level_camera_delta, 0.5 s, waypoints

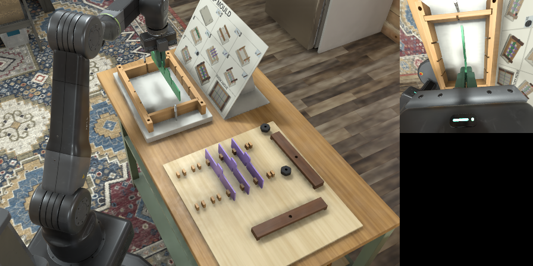R -138 919 1140, 0 100 -1, 90 0 43, 3. Base. Camera 1084, 0 75 67, 100 1 0

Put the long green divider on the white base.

R473536524501501500497 B500500500
